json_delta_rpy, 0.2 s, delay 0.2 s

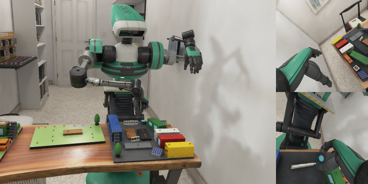R 301 53 841, -1 -1 -100, -86 51 1, 39, tips 15 20 125, 24 74 125, 6 74 125, -9 40 66, -21 40 60. L 360 328 1125, 0 -1 -100, -100 1 0, 96, tips 15 12 123, 21 -106 124, 4 -106 125, -13 -107 122, -28 -104 102. Base. Camera 1654 -231 1336, -95 19 -25, 19 98 5

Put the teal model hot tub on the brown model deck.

{"right": {"position": {"x": -0.3, "y": 7.1, "z": -14.2}, "rotation": {"roll": -0.2, "pitch": 0.1, "yaw": 0.3}}}
